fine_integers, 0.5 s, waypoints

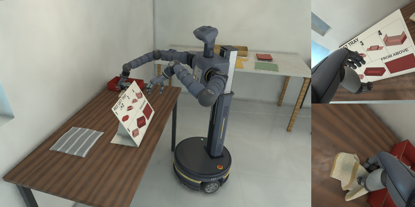R 645 -307 847, -31 18 -93, 81 -46 -36, 9, tips 16 37 124, 21 61 125, 4 61 125, -13 56 122, -28 57 109. L 480 156 1054, 10 -2 -99, -97 23 -10, 52, tips 15 -13 124, 21 -80 125, 4 -80 126, -13 -81 122, -27 -83 110. Base. Camera 753 1405 1703, -19 -85 -50, -97 22 -1
64543,-30657,84740,-24344,-14129,2636,950,1596,3685,12358,2115,6135,12532,351,6135,12500,-1307,5596,12170,-2778,5717,10882,47958,15617,105412,-19088,24082,-1241,5190,1504,-1324,12446,2101,-8003,12542,389,-8024,12576,-1293,-8050,12150,-2742,-8279,10956,0,0,0

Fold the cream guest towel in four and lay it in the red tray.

65885,-31397,82680,-25500,-14823,1627,0,1595,4547,12082,2086,5507,12340,395,5841,12429,-1291,5569,12127,-2773,5713,10883,47944,15612,105445,-19105,24057,-1247,5214,1517,-1297,12447,2106,-7968,12541,390,-8019,12580,-1290,-8068,12153,-2731,-8277,10957,-2,0,4
